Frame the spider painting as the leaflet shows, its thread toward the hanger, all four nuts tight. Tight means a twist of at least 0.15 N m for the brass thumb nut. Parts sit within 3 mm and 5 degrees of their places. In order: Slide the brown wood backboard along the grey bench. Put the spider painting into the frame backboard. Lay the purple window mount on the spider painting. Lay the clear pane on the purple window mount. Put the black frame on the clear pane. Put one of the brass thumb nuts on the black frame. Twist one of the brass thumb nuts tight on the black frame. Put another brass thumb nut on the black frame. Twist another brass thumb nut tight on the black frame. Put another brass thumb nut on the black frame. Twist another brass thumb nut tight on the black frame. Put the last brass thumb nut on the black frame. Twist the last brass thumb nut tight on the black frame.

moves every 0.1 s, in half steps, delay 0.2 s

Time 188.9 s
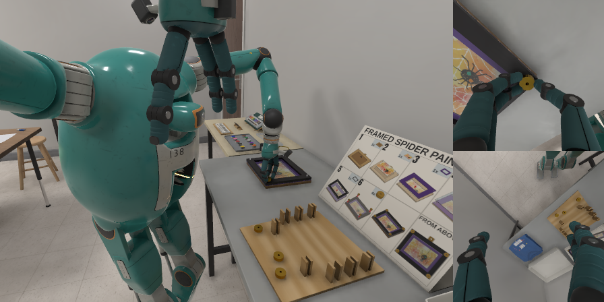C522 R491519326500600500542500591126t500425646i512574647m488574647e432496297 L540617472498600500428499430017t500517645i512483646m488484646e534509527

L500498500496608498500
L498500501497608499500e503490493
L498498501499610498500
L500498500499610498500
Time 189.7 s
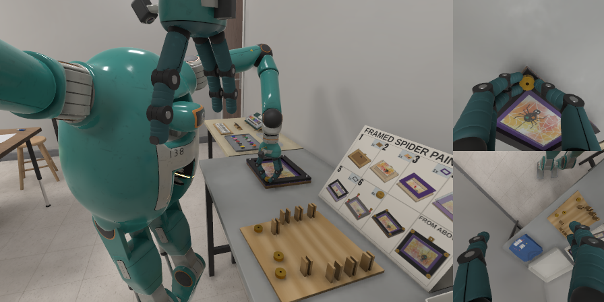C522 R491519326500600500542499591126t500425646i512574647m488574647e432496297 L540617473498600499434500575017t500517645i512483646m488484646e535505525

L500498500500564500500
L500498500500524500500
L500498500
hold
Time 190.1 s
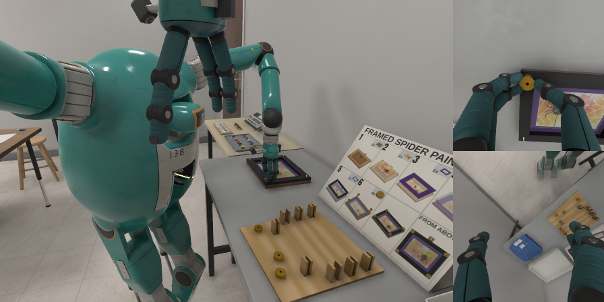C522 R491519326500600500542499591126t500425646i512574647m488574647e432496297 L540617473499600499477500597017t500517645i512483646m488484646e536504524

hold
hold
hold
L500496500
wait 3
Lt500495498i500504499m500503499
L500498500500498500500t500501500i500501500m500501500
L500498500500496500500t500502500i500499500m500498500
L500496500500492500500t500503500i500497500m500497500
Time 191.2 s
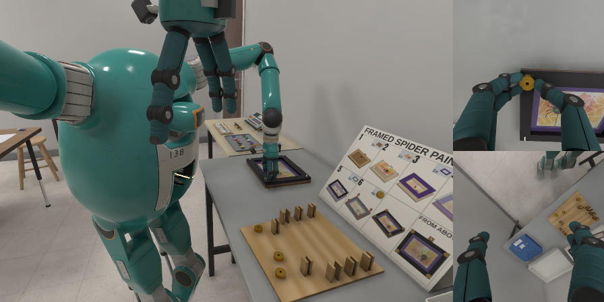C522 R491519326500600500542499591126t500425646i512574647m488574647e432496297 L540616473499600499477500597018t500518645i512482646m488483646e535504524

L498496501500474500500t500503500i500496500m500496500
L498498501500450500500e498496501
L497498499501420502500t500503500
L499496498501396502500m500498500
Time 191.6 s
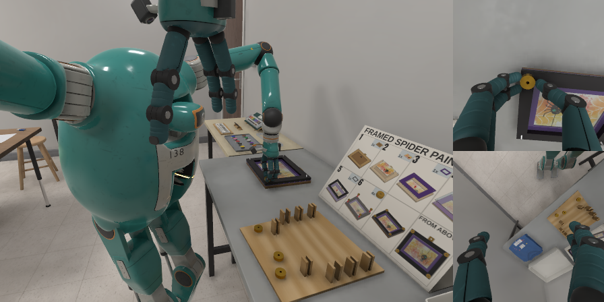C522 R491519326500600500542499591126t500425646i512574647m488574647e432496297 L540616473499600499463501593024t500521646i512479647m488480646e535504525

L497498499502384503500
L499500498501382502500e497508507
L499500498501384502500
L501500497501382502500
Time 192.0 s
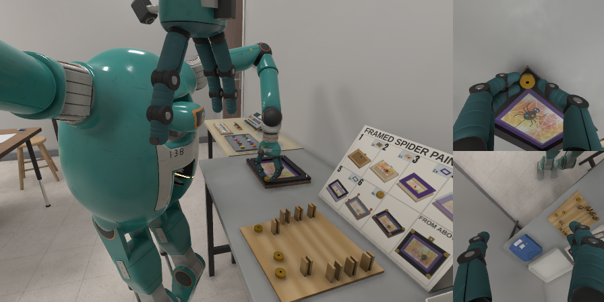C522 R491519326500600500542499591126t500425646i512574647m488574647e432496297 L540615473499600499409499541028t500523646i512478647m488478646e534506526

L500502500502382503500e499508503
L502500499503384501500
L501498497503384501500
L499500498501382502500e499504503
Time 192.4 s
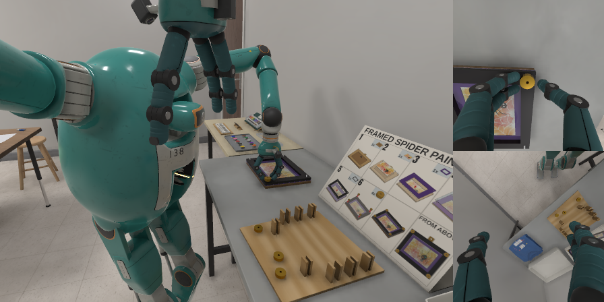C522 R491519326500600501542499591126t500425646i512574647m488574647e432496297 L540615473499600499410498457029t500524646i512478647m488478646e534507527

L502500499501382502500
L503500498501384502500
L503500501502384503500
L503500501502382503500
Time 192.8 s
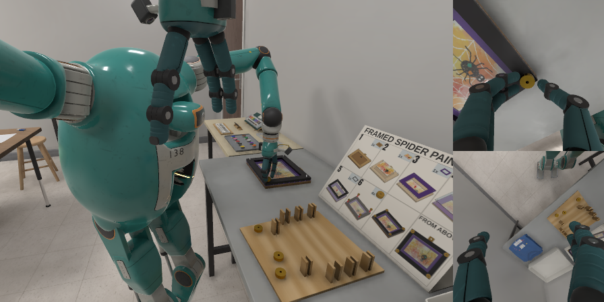C522 R491519326500600500542499591126t500425646i512574647m488574647e432496297 L540615472499600499475499403029t500524646i512478647m488478646e533509528

L502500499503382501500e499504503
L503500501503382501500
L503500501501382502500
L502500503501382502500e496504505
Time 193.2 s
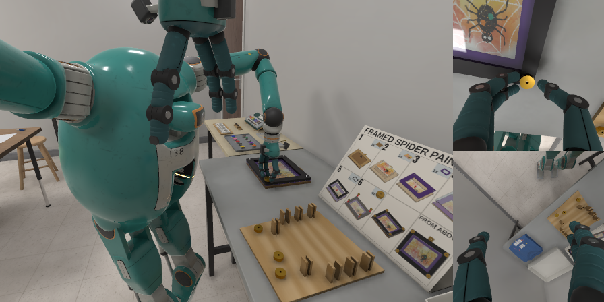C522 R491519326500600500542499591126t500425646i512574647m488574647e432496297 L541615472499600500558500418029t500524646i512478647m488478646e533510530

L501500502502384503500
L501500502502382503500
L499500503503382501500e498504504
L499500503503382501500
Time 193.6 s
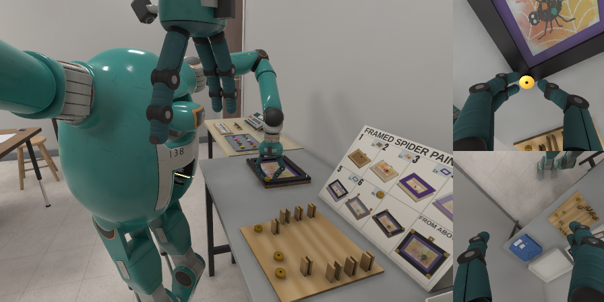C522 R491519326500600500542499591126t500425646i512574647m488574647e432496297 L541615472498600499600502492029t500524646i512478647m488478646e532512531

L499502503501382502500
L499504503501382502500
L498504501502382503500e500504500
L498504501502392503500
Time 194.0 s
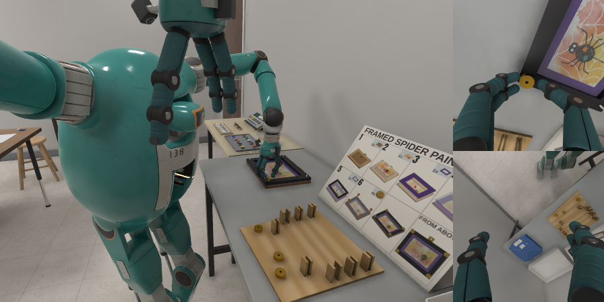C522 R491519326500600500542499591126t500425646i512574647m488574647e432496297 L541616473499600499570502571029t500524646i512478647m488478646e531513533

L500502500501432502500
L500502500500474500500
hold
hold
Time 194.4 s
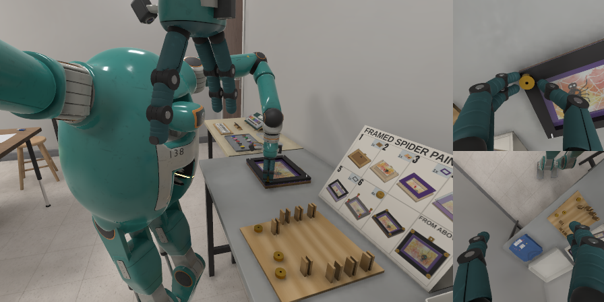C522 R491519326500600500542499591126t500425646i512574647m488574647e432496297 L541616473498600499515501599029t500524646i512478647m488478646e531514533

hold
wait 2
L500502500
hold
hold
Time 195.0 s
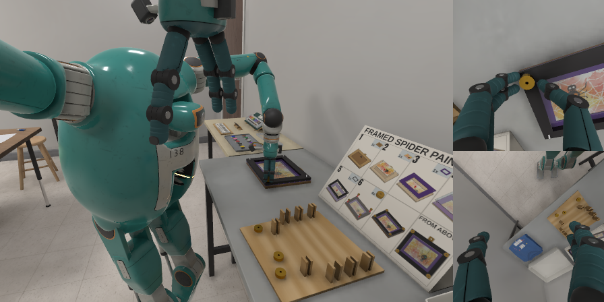C522 R491519326500600500542499591126t500425646i512574647m488574647e432496297 L541616473498600499514501599029t500524646i512478647m488478646e531514533

hold
L498500501t500497500i500502500m500501500
L497500502t500494498i500504499m500504499
L497500502t500495500i500505500m500504500
Lt500496500i500505500m500504500
Lt500497501m500499501
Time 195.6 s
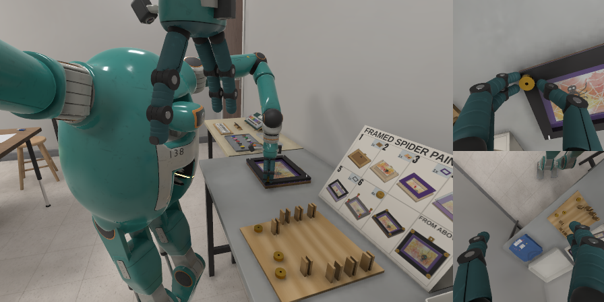C522 R491519326500600500542499591126t500425646i512574647m488574647e432496297 L540617474498600499514501599023t500520645i512480646m488479646e531514533

Lt500499500i500501500m500501500
Lt500496498i500504498m500504498
Lt500493496i500507497m500508497
Lt500495498i500506498m500506498
L500498500500504500500t500494498
L501498502500526500500m500506499
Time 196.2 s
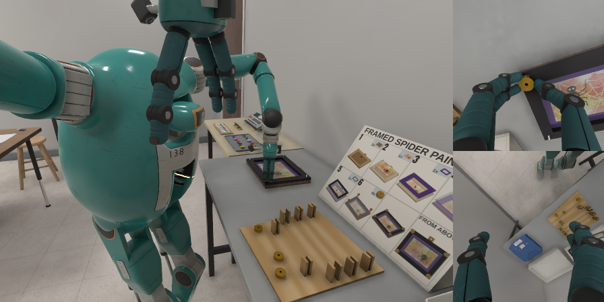C522 R491519326500600500542499591126t500425646i512574647m488574647e432496297 L540617474498600499514501599018t500517644i512483646m488481646e531514533

L501500502499554498500i500506498
L500500500498582497500i500507498
L500498500498600497500t500494498m500506498e503490493
L502498499499606498500
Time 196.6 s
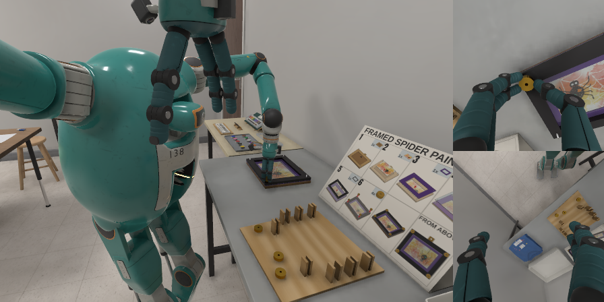C522 R491519326500600500542499591126t500425646i512574647m488574647e432496297 L540617474499600499541502591017t500517645i512483646m488482646e531514533

L502500499499608498500t500493498
L501500497498610497500t500492497i500507498m500507498
L501498497498610497500t500491497i500508498e505490492
L501498497499610498500t500490497m500508498
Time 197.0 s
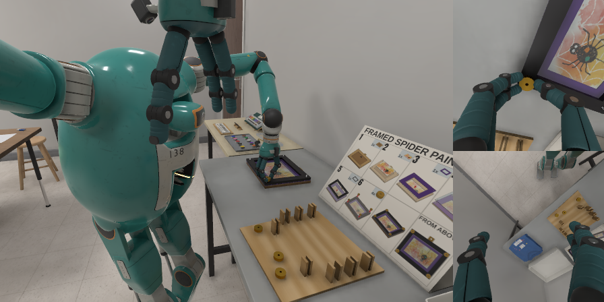C522 R491519326500600500542499591126t500425646i512574647m488574647e432496297 L540617474499600499593502535017t500517645i512483646m488482646e532513532

L499500498499608498500m500507498
L499500498496608498500t500490496i500508497
L499500498496610498500
L499500498499610498500e505490492
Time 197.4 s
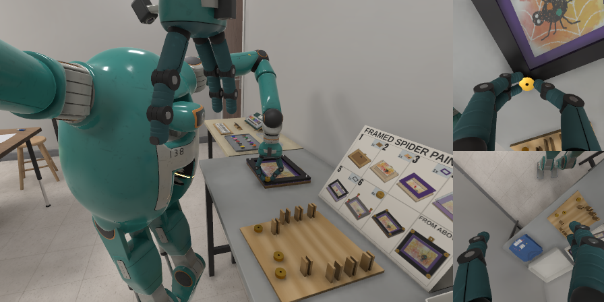C522 R491519326500600500542499591126t500425646i512574647m488574647e432496297 L541617473499600499590501456017t500517645i512484647m488482646e532511530

L499498498499610498500
L497498499498610497500
L497500499498608497500e504492495
L498500501498608497500
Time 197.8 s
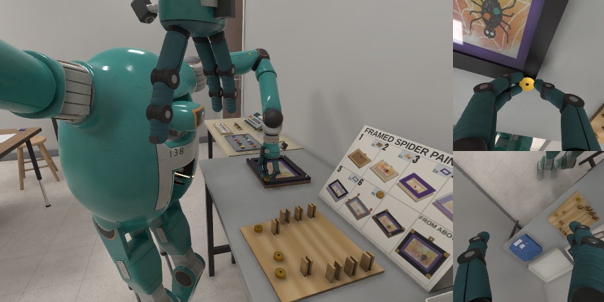C522 R491519326500600500542499591126t500425646i512574647m488574647e432496297 L540617473498600499530499405017t500517645i512484646m488483646e533510529

L500498500499608498500
L500498500499610498500e503490493
L498500501497610499500
L498498501496608498500
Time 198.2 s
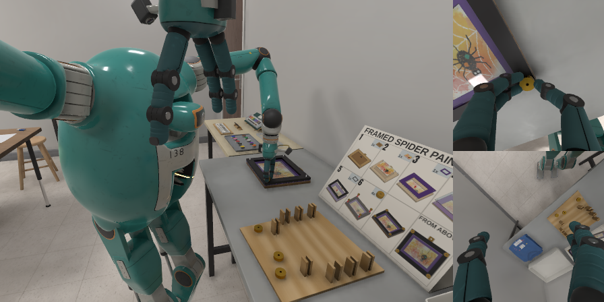C522 R491519326500600500542499591126t500425646i512574647m488574647e432496297 L540617473498600499452498412017t500517645i512484646m488483646e534508528

L498500501498608497500e503490493
L498498501499610498500
L500498500499610498500
L501498502497610499500
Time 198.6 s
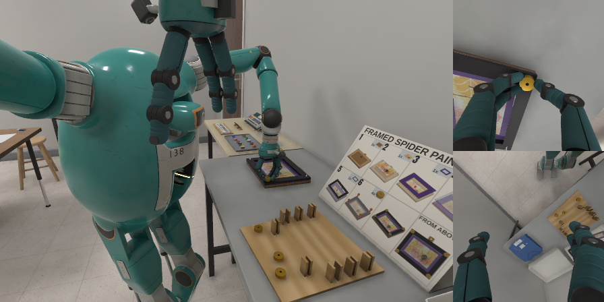C522 R491519326500600500542500591126t500425646i512574647m488574647e432496297 L540617473499600499403498475017t500517645i512484646m488483646e535507526

L501498502497610499500e501492495
L500500500498610497500
L500498500498610497500e498502504
L500498500499608498500
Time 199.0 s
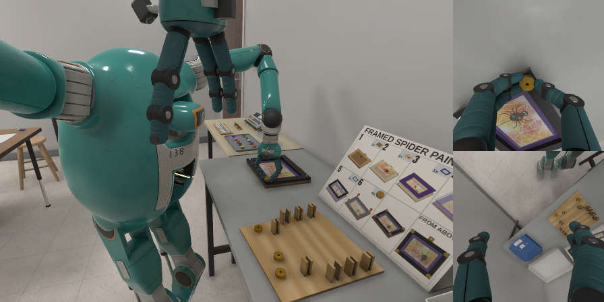C522 R491519326500600500542500591126t500425646i512574647m488574647e432496297 L540617473498600499415499553017t500517645i512484646m488483646e535505525

L501498502499602498500
L500498500499564498500
L500498500500524500500
hold
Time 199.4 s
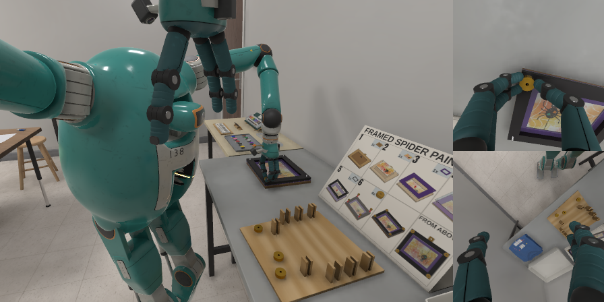C522 R491519326500600500542500591126t500425646i512574647m488574647e432496297 L540617473499600499474500596017t500517645i512484646m488483646e535506526

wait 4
L499496498
hold
Li500507498
L500498500
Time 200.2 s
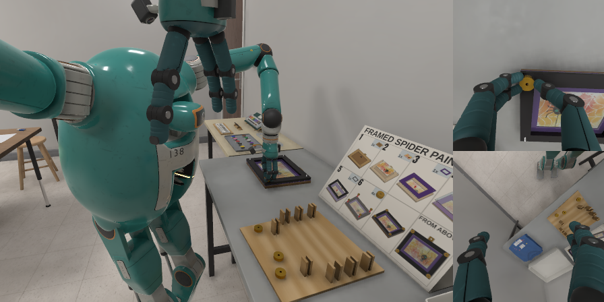C522 R491519326500600500542500591126t500425646i512574647m488574647e432496297 L540617473499600499478500597017t500517645i512484646m488483646e535506525

hold
Lt500495498i500504499m500504499
Lt500501500i500501500m500501500
L500498500500498500500t500502500i500499500m500499500
L500498500500496500500t500503500i500497500m500497500
L498496501500484500500t500503500i500496500m500496500e498496501
L498496501500462500500t500503500m500496500
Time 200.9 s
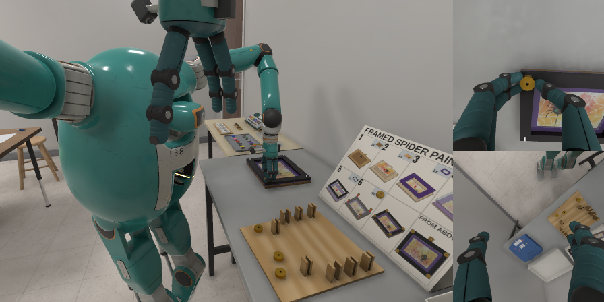C522 R491519326500600500542499591126t500425646i512574647m488574647e432496297 L540616473499600499476500597021t500520645i512482647m488481647e535505526

L500496500501434502500i500497500m500498500
L499498498501406502500t500502500e498504504
L499498498503390501500
L499498498501384502500
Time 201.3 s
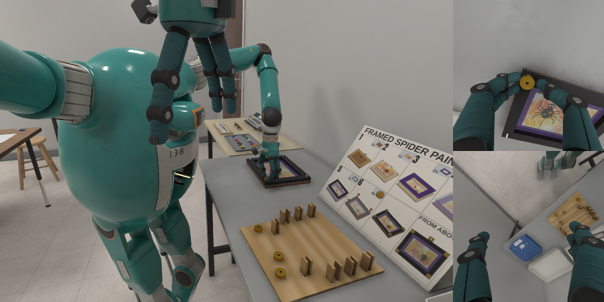C522 R491519326500600500542499591126t500425646i512574647m488574647e432496297 L540616473499600499435500576027t500523645i512478647m488478647e534506527

L497500499501382502500e499508505
L500500500503384501500
L501500497503382501500
L503498498501382502500
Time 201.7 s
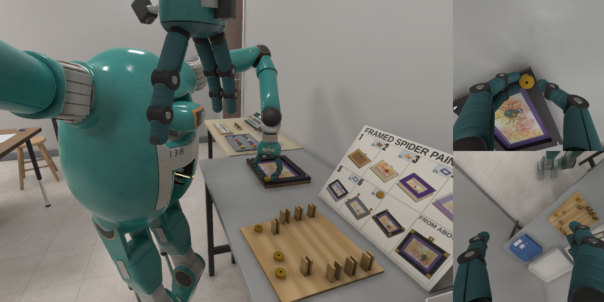C522 R491520326500600501542499591126t500425646i512574647m488574647e432496297 L539616473499600500400499500028t500523645i512478647m488478647e534507528

L502500499501382502500e498504501
L502502499501382502500
L502500499501384502500
L501502502502382503500e499508503
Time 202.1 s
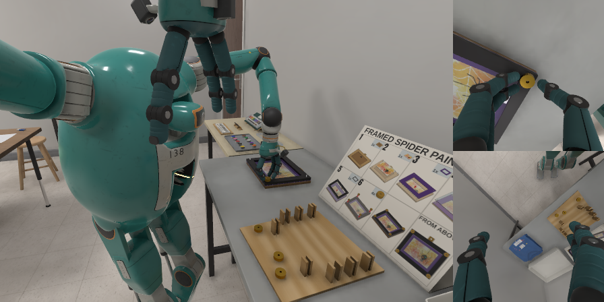C522 R491519326501600500542499591126t500425646i512574647m488574647e432496297 L540615472499600500436499423028t500523645i512478647m488478647e533509529

L503500501503382501500
L502500499503382501500
L503498501501382502500e496506505
L503500501501384502500
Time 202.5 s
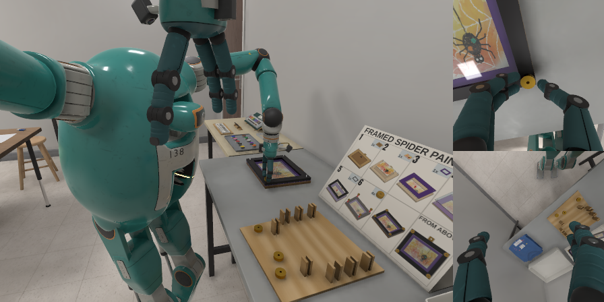C522 R491519326500600500542499591126t500425646i512574647m488574647e432496297 L540615472499600500517500402028t500523645i512478647m488478647e533511530

L501500502501384502500
L501500502504382502500e499502503
L501500502504382502500
L501500502501382502500
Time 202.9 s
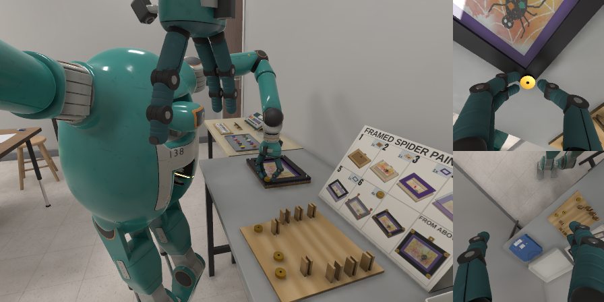C522 R491519326500600500542499591126t500425646i512574647m488574647e432496297 L540615473498600500586502450028t500523645i512478647m488478647e532512531

L500500504501384502500
L498500504501384502500e497500502
L498502501504382502500
L500502500504382502500
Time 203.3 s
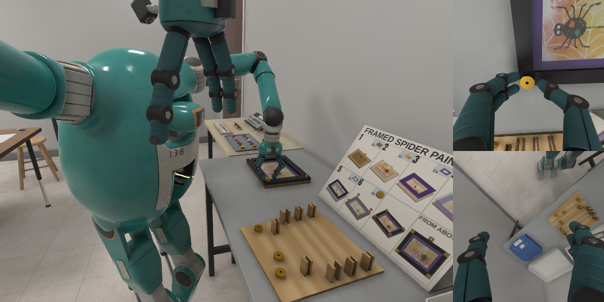C522 R491519326500600500542499591126t500425646i512574647m488574647e432496297 L540615474498600499594502534028t500523645i512478647m488478647e531513532

L498506501502384503500
L498504501501384502500
L498502501501410502500e498502501
L498502501500454500500
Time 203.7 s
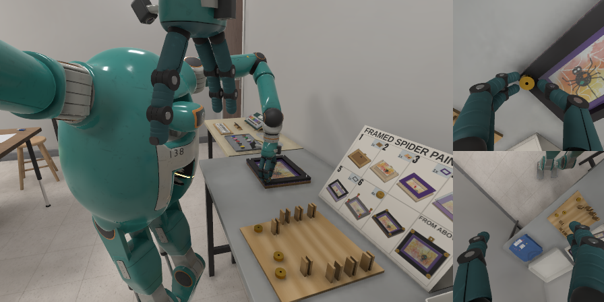C522 R491519326500600500542499591126t500425646i512574647m488574647e432496297 L540616474498600499535502594028t500523645i512478647m488478647e530515533

hold
hold
hold
hold
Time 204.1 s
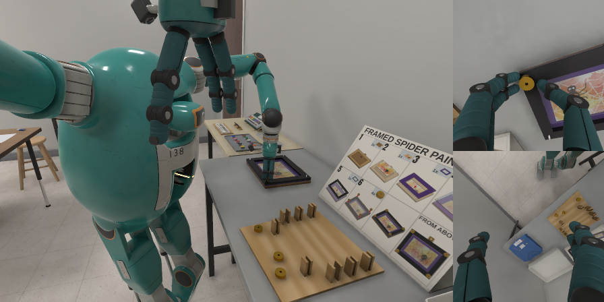C522 R491519326500600500542499591126t500425646i512574647m488574647e432496297 L540616474498600499516502599028t500523645i512478647m488478647e530514533

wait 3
L501504502498500501500t500499500i500501500m500501500
Lt500496500i500505500m500505500
L501504502497500499500t500495500i500506500
Lt500495500i500506500m500506500
Lt500495500i500501499m500500499
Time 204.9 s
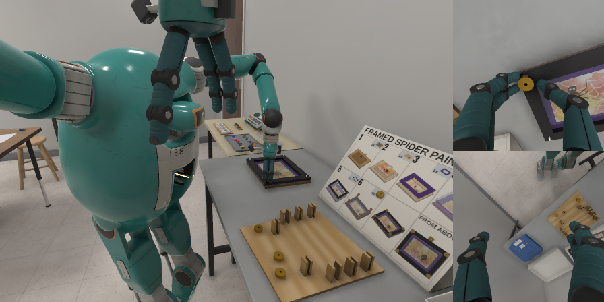C522 R491519326500600500542499591126t500425646i512574647m488574647e432496297 L540617474498600498516503599024t500521645i512480647m488479647e530514534

Lt500495500m500499499
Lt500496498i500506498m500505498
Lt500489495i500514496m500514496
L500500500t500481490i500521492m500521492
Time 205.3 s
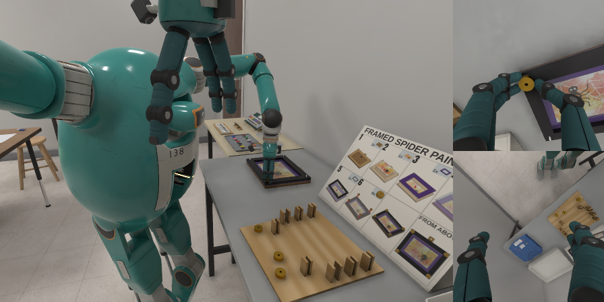C522 R491519326500600500542499591126t500425646i512574647m488574647e432496297 L540617474498600497516503599020t500517646i512480647m488479647e530514534

Lt500478489i500522491m500521492
Li500520492
Lm500518493
hold
hold
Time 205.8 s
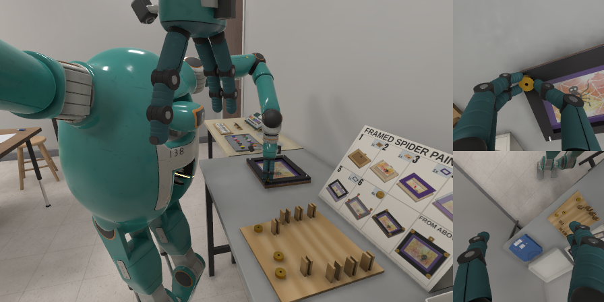C522 R491519326500600500542499591126t500425646i512574647m488574647e432496297 L540617474498600497516503599015t500516645i512483647m488483646e530514534

L500498500500524500500
L502498499500552500500
L502500499499576498500
L503500498499590498500
L503498498499598498500e506492491
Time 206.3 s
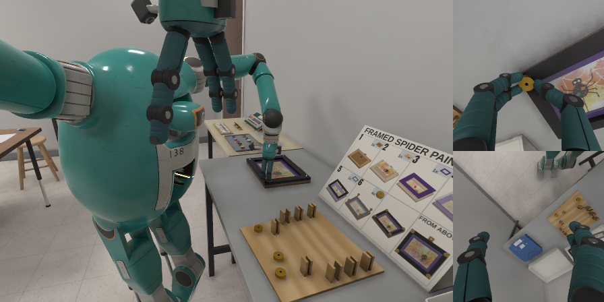C522 R491519326500600500542499591126t500425646i512574647m488574647e432496297 L540617474497600497548504588015t500516645i512483647m488484646e530515534

L503498498499600498500
L501500497498600497500
L501500497499600498500
L501498497499600498500e508494490
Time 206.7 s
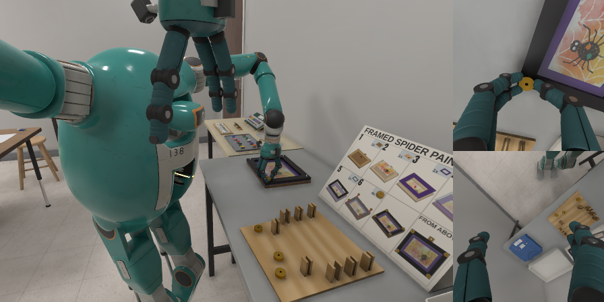C522 R491519326500600500542500591126t500425646i512574647m488574647e432496297 L541617473497600499594503533015t500516645i512484647m488484646e531514532

L500498496499600498500
L500498496499600498500
L498498497497600499500e505494492
L496500498497600499500
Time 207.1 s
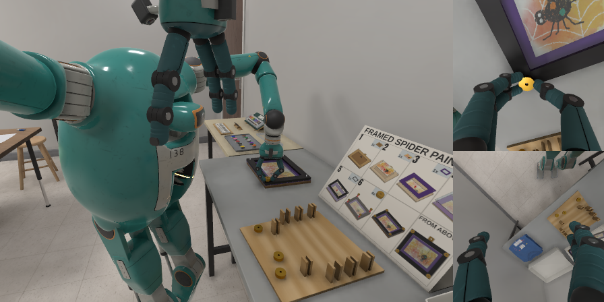C522 R491519326500600500542499591126t500425646i512574647m488574647e432496297 L541617473497600501592503461015t500516645i512484647m488484646e533513530

L496498498498600497500
L496498498498600497500e503492493
L496498498497602499500
L498498497497600499500
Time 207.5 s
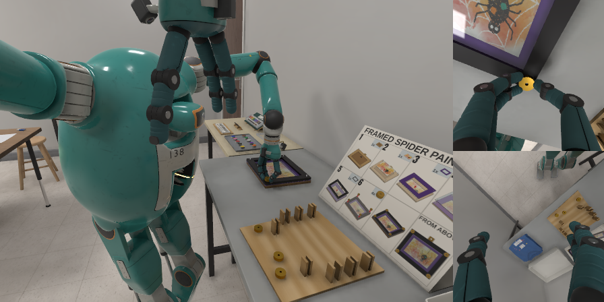C522 R491519326500600500542500591126t500425646i512574647m488574647e432496297 L540617472499600502541502409015t500516645i512484647m488484646e534512528

L497500499499596498500
L497498499499580498500
L497498499499562498500e501490497
L497498499497552499500
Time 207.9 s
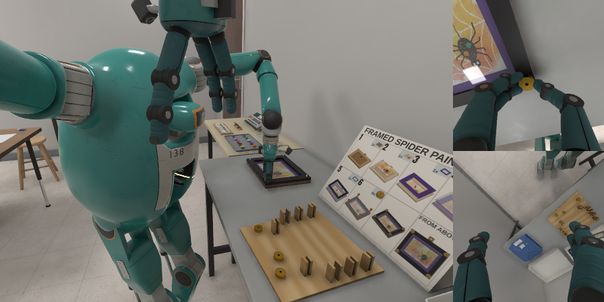C522 R491519326500600500542499591126t500425646i512574647m488574647e432496297 L540617472500600502474501403015t500516645i512484647m488484646e534511528

L498498501497552499500
L498498501500552500500
L498498501500552500500
L498498501499550498500
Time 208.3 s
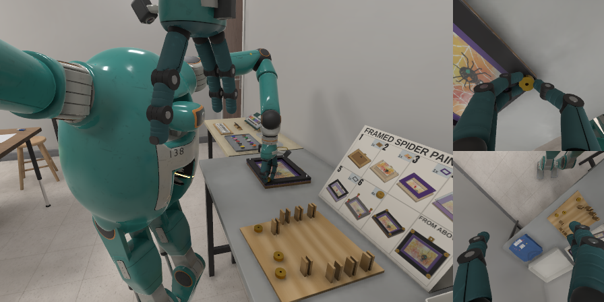C522 R491519326500600500542499591126t500425646i512574647m488574647e432496297 L540617472501600501439501421015t500516645i512484647m488484646e534510527

L498498501497550499500
L498498501500552500500e501490497
L500498500500550500500
L500498500499550498500
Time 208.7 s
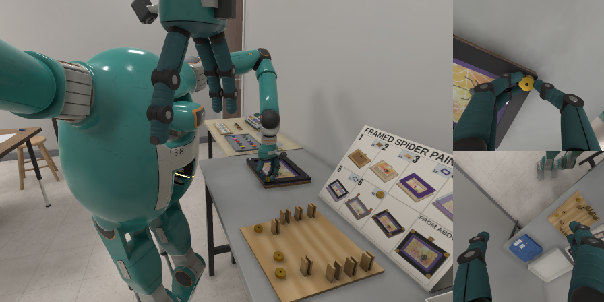C522 R491519326500600500542500591126t500425646i512574647m488574647e432496297 L539617472501600500414501449015t500516645i512484647m488484646e534509527

L498498501497552499500
L498498501498552501500t500483492i500516494m500512496
L498498501500552500500t500485493i500515495m500511497
L500498500500552500500e502490496
